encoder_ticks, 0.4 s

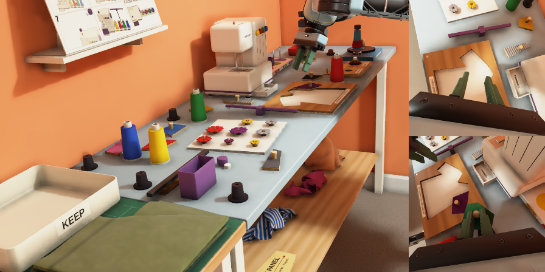R joints 105 39 -75 99 -92 59 -14, 575 -74 116, 23 59 -77, 94 -35 0, 14. L joints 133 24 -108 104 -102 96 135, 534 162 123, 28 41 -87, 83 -55 1, 36. Torso joints 376. Base. Camera 121 1890 551, 40 -85 -35, -92 -39 -10
3239,2494,1192,3174,1003,2714,1893,14,3566,2319,822,3230,891,3142,3585,36,376,0,0,2048

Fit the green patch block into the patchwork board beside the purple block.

3235,2283,1187,2998,1060,2753,1705,0,3605,2570,761,3404,718,3048,3343,36,376,0,0,2048
